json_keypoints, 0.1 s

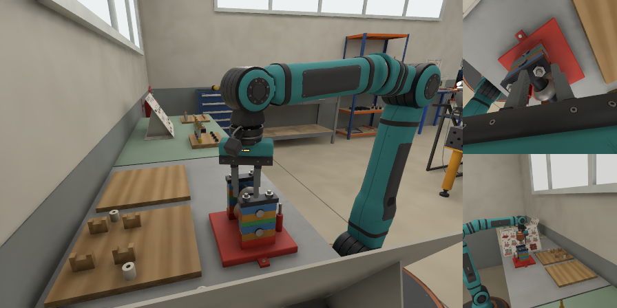R 518 97 1020, -1 0 -100, 93 -36 0, 34. Base. Camera 666 551 1282, -23 -91 -34, -97 25 -1
{"arm": {"points": [518.5, 97.4, 1139.9, 492.7, 106.8, 1020.0, 543.2, 87.3, 1019.8]}, "base": [0.0, 0.0, 0.000]}

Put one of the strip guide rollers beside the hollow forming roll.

{"arm": {"points": [530.3, 98.7, 1163.0, 505.0, 106.6, 1042.9, 556.3, 89.2, 1043.1]}, "base": [-0.1, 0.0, 0.000]}
